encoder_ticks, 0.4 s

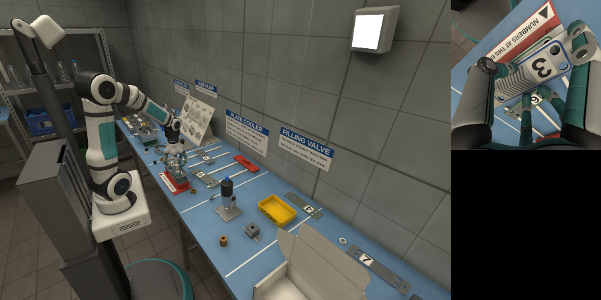R joints -35 3 131 2 47 26, 363 221 102, -2 2 -100, 99 14 -2, 47, tips 0 -34 147, 93 -32 142, 15 26 144, -17 26 145, -90 -29 145. Torso joints 645. Base. Camera 153 -788 786, 39 77 -51, 89 -46 0
1649,2079,3534,2069,2583,2342,47,0,-34,147,93,-32,142,15,26,144,-17,26,145,-90,-29,145,645,0,0,2048

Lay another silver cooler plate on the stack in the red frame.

1641,2123,3545,2055,2534,2360,33,0,-26,143,89,-30,144,15,21,143,-15,22,144,-90,-29,145,644,0,0,2048
